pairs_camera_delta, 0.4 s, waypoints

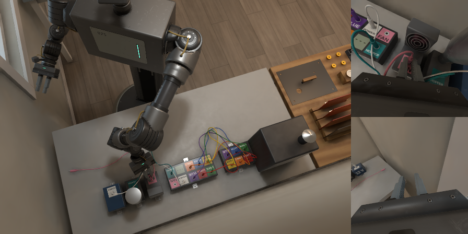R -657 -133 1421, -27 96 2, -96 -27 8, 26. L -120 293 1399, 37 80 46, -84 50 -19, 11. Base. Camera 1489, 2 -33 -94

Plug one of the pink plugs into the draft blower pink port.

R: position x=+0 y=+2 z=+0 rotation rx=+0.2 ry=+0.0 rz=-0.1 | L: position x=+0 y=+6 z=+16 rotation rx=+0.9 ry=-0.5 rz=+0.2 grip=-11 | base forward=+0 left=+0 turn_left=+0.0
